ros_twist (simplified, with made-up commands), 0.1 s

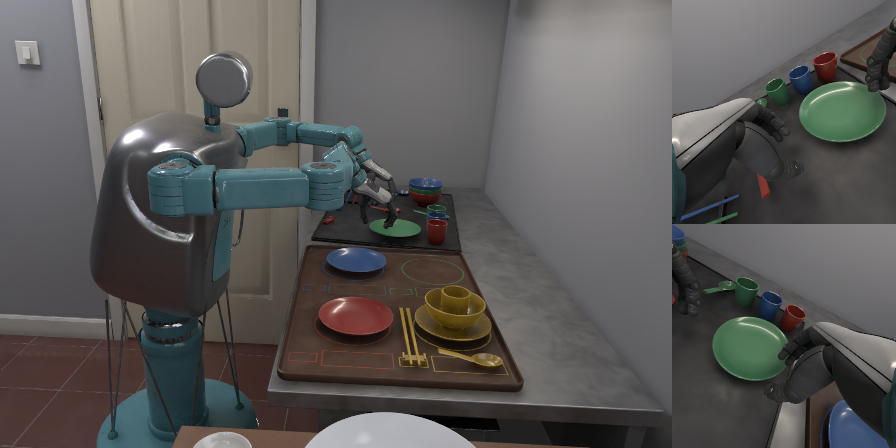R 550 159 66, 2 26 -96, 98 -18 -2, 43, tips 15 18 125, 21 76 125, 4 76 125. L 563 325 66, -2 -26 -96, -100 -1 2, 44, tips 15 -17 124, 21 -76 125, 4 -76 125. Base. Camera 469 -1244 553, -2 94 -34, 100 4 3

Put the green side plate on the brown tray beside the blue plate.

right_twist: {linear: {x: 0.162, y: -0.101, z: -0.010}, angular: {x: -0.02, y: 0.07, z: -0.09}}
right_gripper: {position: 0.044}
right_thumb: {thumb_x: 0.000, thumb_y: 0.000, thumb_z: 0.000}
right_index: {index_x: 0.000, index_y: 0.000, index_z: 0.000}
right_middle: {middle_x: 0.000, middle_y: 0.000, middle_z: 0.000}
left_twist: {linear: {x: 0.165, y: -0.078, z: -0.013}, angular: {x: 0.04, y: 0.01, z: -0.01}}
left_gripper: {position: 0.044}
left_thumb: {thumb_x: 0.000, thumb_y: 0.000, thumb_z: 0.000}
left_index: {index_x: 0.000, index_y: 0.000, index_z: 0.000}
left_middle: {middle_x: 0.000, middle_y: 0.000, middle_z: 0.000}
cmd_vel: {linear: {x: 0.000, y: 0.000}, angular: {z: 0.00}}
